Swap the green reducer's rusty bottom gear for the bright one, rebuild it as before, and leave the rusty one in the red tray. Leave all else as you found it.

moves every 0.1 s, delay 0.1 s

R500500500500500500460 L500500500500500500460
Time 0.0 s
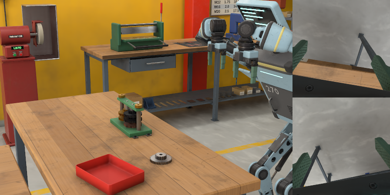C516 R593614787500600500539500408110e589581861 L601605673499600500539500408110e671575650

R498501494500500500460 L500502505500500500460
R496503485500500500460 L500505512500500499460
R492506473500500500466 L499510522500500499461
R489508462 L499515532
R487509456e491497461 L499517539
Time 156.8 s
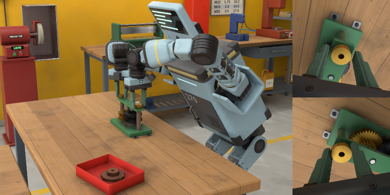C516 R469635714500600499589499454031e459600788 L488633673500600501415500448034e551565631

hold
R500500500501501500500 L500500500500501500500
R500500500501517500500e503485503 L500501501500516500500e495514491
R500500500500538500500e504479506 L500501500500538500500e491529482
R499500500500550500500 L500501500501551500500
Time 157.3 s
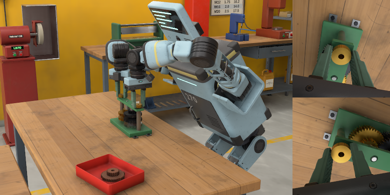C516 R469635714501600500579500439031e460597789 L488633673500600500406500465031e551567629

R499500500500554500500 L500501500501554500500
R499500500500554500500e502492502 L500501500501554500500
R499500500500554500500 L500501500501554500500
R499500500500554500500e503490502 L500501500500554500500
R499500500500554500500 L500501500500553500500
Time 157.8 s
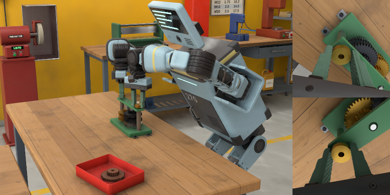C516 R469635714500600500490500401031e461592790 L488633673500600500421500561030e547578623

R499500500500554500500 L500501500500554500500
R499500500500554500500e504489501 L500501500501554499500e496509498
R499500500500553500500 L500501500501553499500
R499500500500552500500 L500501500500552500500e498505499
R499500500500552500500e502495499 L499501500501552500500
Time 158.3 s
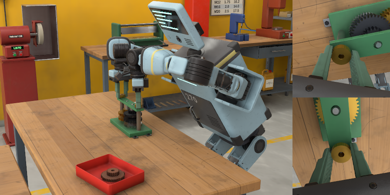C516 R469635714500600500410500456031e463586791 L488633673500600500510500600030e545584622

R499500500500553500500 L499501500501553500500
R499500500500554500500 L499501500501554500500e498508498
R499500500500554499500 L499501500501554500500
R499500500500554499500 L499501500501554500500
R499500500500554500500e506487500 L500501500501554500500
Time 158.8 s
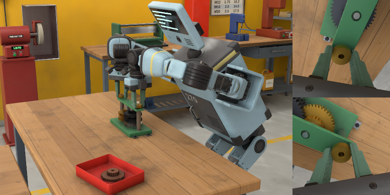C516 R469635714500600500415500553031e464582791 L488633673500600499589500545030e544588621

R499500500500554500500 L500501500501554500500
R499500500500554500500 L500501501501553500500e498507499
R499500500500554500500 L499501501500554499500
R499500500500554500500 L500501501500554499500
R499500499500554500500e508485499 L500501500501554500500
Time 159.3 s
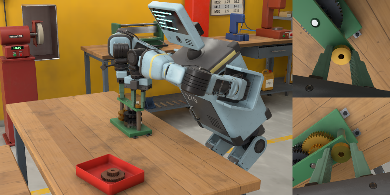C516 R469635714500600501501499600031e468576791 L488633673499600499585500447030e543593620

R499500499499554500500 L500501500501554499500
R499500499499554500500 L500501501501554499500
R499500500500553500500 L500501501501554500500e498506500
R499500499500539500500 L500501501500540500500
R499499499500518500500 L500500500500518500500
